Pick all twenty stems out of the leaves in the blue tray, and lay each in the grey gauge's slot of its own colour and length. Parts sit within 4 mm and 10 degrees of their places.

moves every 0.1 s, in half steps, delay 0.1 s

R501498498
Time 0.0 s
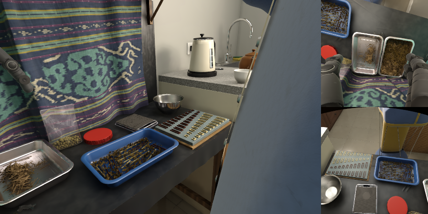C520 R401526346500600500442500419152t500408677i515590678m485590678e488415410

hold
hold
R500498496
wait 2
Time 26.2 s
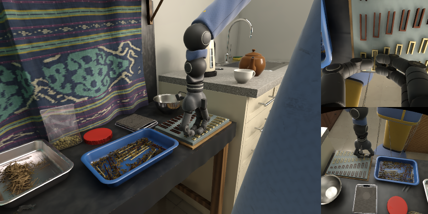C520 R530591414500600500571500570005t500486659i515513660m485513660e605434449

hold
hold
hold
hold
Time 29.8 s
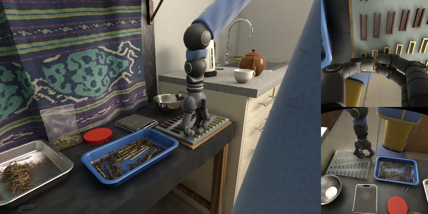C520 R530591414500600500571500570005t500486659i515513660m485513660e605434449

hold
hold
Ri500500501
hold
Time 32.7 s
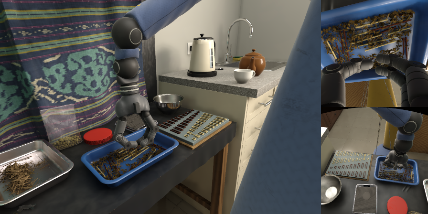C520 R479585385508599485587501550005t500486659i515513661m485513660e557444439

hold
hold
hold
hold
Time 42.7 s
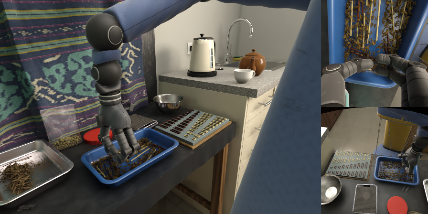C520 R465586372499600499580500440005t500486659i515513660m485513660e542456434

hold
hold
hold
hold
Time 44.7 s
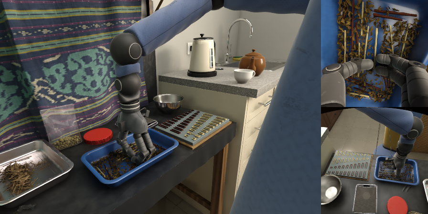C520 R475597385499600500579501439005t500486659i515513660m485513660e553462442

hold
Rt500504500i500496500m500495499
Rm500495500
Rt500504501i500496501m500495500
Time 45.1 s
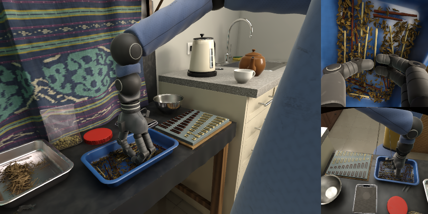C520 R475597385499600500579501439000t500488658i515511660m485511660e553462442

Rt500504500i500496500m500495500
Rt500499500i500499500m500499500
Rt500502498i500498498m500497498
Rt500504497i500496498m500495497
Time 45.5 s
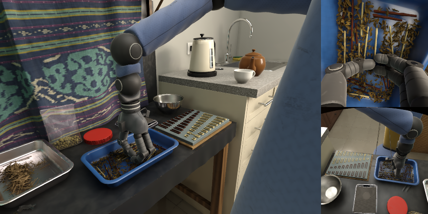C520 R475597385499600500579501439000t500490659i515509661m485509661e553462442

Rt500505497
hold
hold
hold
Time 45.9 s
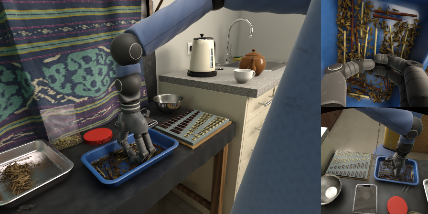C520 R475597385499600500579501439000t500489659i515508660m485508660e553462442

R500496497
R500484497t500504498m500496498
R503466500i500497498
R514442508500492500500e527456501
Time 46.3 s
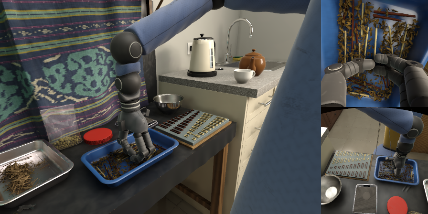C520 R475595385499600500579501439000t500489659i515508660m485508660e553461442

R531432519500484500500t500503499i500498499m500497499e548444507
R562446538500468500500e580450522
R590470558498456499500e607468536
R603484566497450500500e623476538
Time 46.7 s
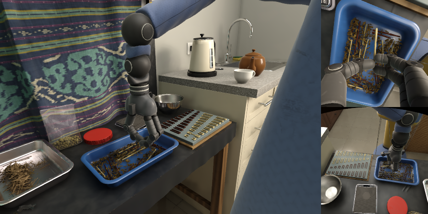C520 R485584391498600500588501453000t500490659i515509660m485508661e564451444

R603488566497448500500
R603488566498446499500
R603490566500448497500
R603492566498448499500e621488514
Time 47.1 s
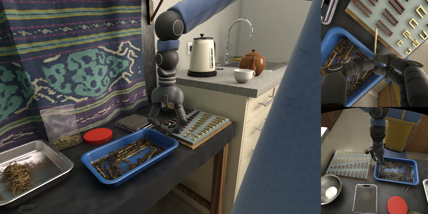C520 R507582406498600498599501490000t500490659i515509660m485508661e590446451

R605498567498448499500e622490510
R604500569498446499500e623494505
R603504566500448497500e614500501
R602508565500448497500e609504497
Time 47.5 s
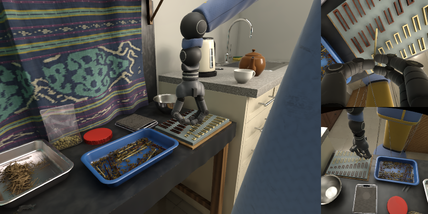C520 R527582419499600496597502523000t500490659i515509660m485508661e617444454

R600510563500448497500e608512496
R594510561500450497500e612540499
R585508554500456497500e599542497
R563506539500468497500
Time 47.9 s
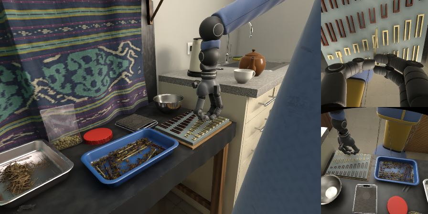C520 R550584434502600496580501560000t500490659i515509660m485508661e641447453

R539502525500480497500
R517498511501490498500
R504498501501496498500
hold
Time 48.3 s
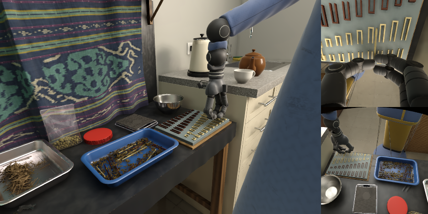C520 R558585439503600495571501570000t500490659i515509660m485508661e651450451

hold
hold
hold
hold
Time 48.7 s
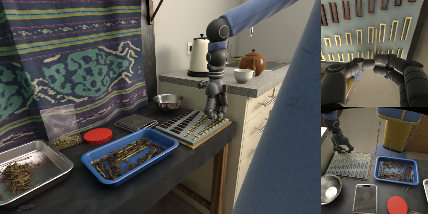C520 R558585439503600496571501571000t500490659i515509660m485508661e651450452

hold
hold
hold
hold
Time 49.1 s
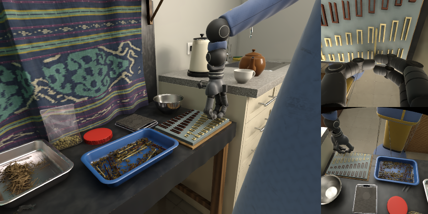C520 R558585439503600496571501570000t500490659i515509660m485508661e651450452

hold
hold
hold
hold
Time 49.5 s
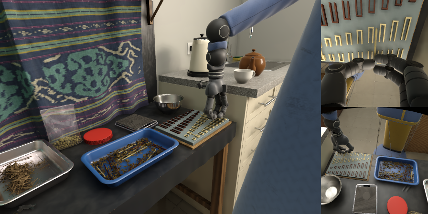C520 R558585439503600496571501570000t500490659i515509660m485508661e651450452

hold
hold
hold
hold
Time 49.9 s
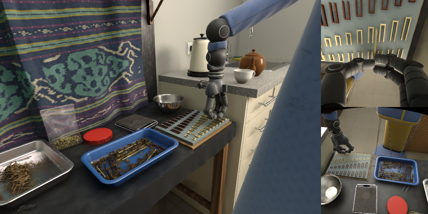C520 R558585439503600496571501570000t500490659i515509660m485508661e651450452

hold
hold
hold
hold
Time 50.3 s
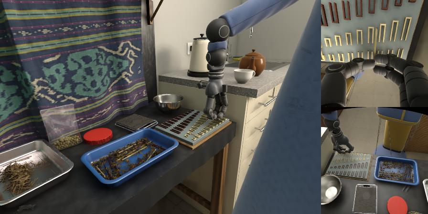C520 R558585439503600496571501570000t500490659i515509660m485508661e651450452

hold
hold
hold
hold
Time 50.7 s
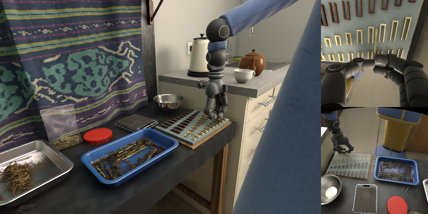C520 R558585439503600496571501570000t500490659i515509660m485508661e651450452

R505500504
R510506510e520528503
R512516514e525548507
R509524512e517544508
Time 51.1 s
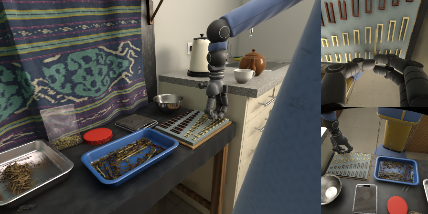C520 R560587441503600496571501570000t500490659i515509660m485508661e652452452

R501518508e503524505
R496508502e498512503
R494500501
R497498500
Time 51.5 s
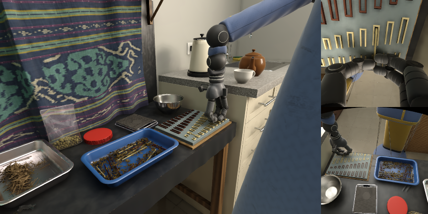C520 R560590443503600496571501570000t500490659i515509660m485508661e654457453

hold
R498498499
hold
hold
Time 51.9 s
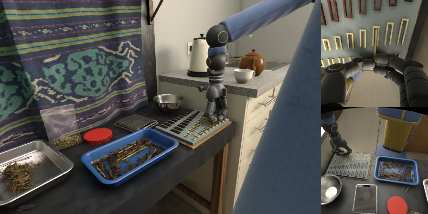C520 R559590443503600496571501570000t500490659i515509660m485508661e653457453

hold
hold
hold
hold
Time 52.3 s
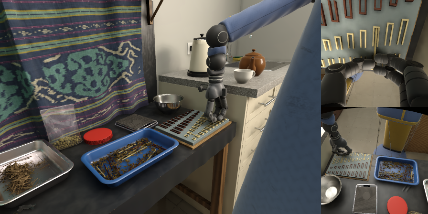C520 R559590443503600496571501570000t500490659i515509660m485508661e653457453

hold
hold
hold
hold
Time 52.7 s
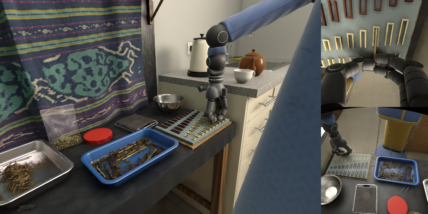C520 R559590443503600496571501570000t500490659i515509660m485508661e653457453

hold
hold
hold
Rt500502499i500499500m500498499
Rt500501500m500499500
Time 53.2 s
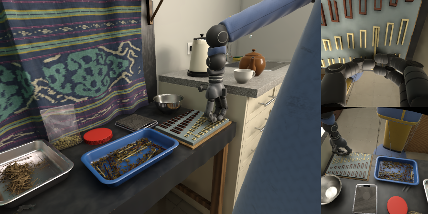C520 R559590443503600496571501570000t500490659i515509660m485508661e653457453

Rt500499500i500501500m500501500
Rt500497500i500502500m500502500
Rt500496500i500504500m500504500
Rm500504500
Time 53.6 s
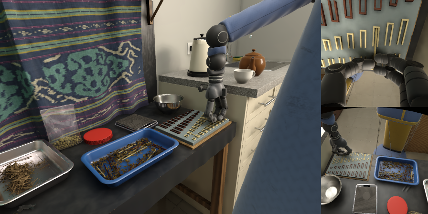C520 R559590443503600496571501570000t500489659i515509661m485509661e653457453

Rt500499499m500503499
Ri500501499
hold
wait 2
R497480495
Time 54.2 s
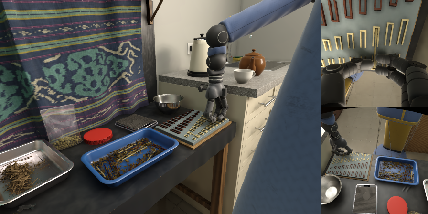C520 R559590443503600496571501570004t500486658i515512660m485513660e653457453

R486466489
R454464469500498497500
R422474447
R398482430497498498500e381486516
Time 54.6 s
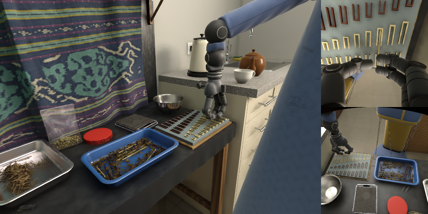C520 R556586440504600496571500571004t500486658i515513660m485513660e649455453

R390484426497500498500e376482512
R388484425497500498500e370490507
R391488425497500498500e374498502
R390492424497500498500e372504498
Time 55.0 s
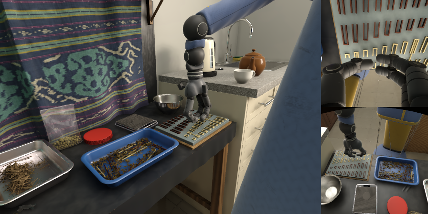C520 R533582426506600494570500571004t500486658i515513660m485513660e622451456

R390496424497500498500e374504492
R388500422496500499500e374508485
R390504424496500499500
R388506425497500498500
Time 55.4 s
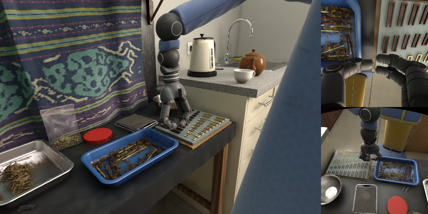C520 R510582410509599492570500571004t500486658i515513660m485513660e594451454

R391508425497500498500
R396512428497498498500
R405510436
R430508450497500500500e428514472
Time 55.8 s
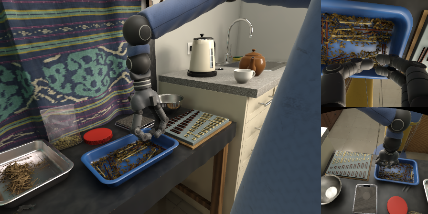C520 R487584394512599489570500572004t500486658i515513660m485513660e566455447

R453504466e456508481
R478498486e483504492
R494498495e497506500
hold
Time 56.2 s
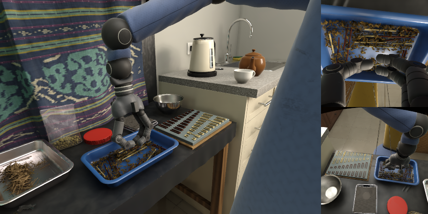C520 R476586387512599488570500572004t500486658i515513660m485513660e555457442

hold
hold
hold
hold
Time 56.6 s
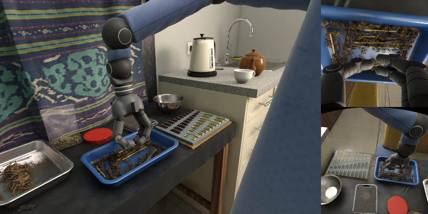C520 R476585387511599488570501572004t500486658i515513660m485513660e555457442

hold
R497508500
R496522505
R495536506498498499500
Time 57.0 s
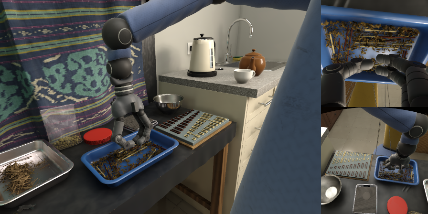C520 R476586387511599488570501572004t500486658i515513660m485513660e555457442

R495542503
R497536500
R498522499
R500512497
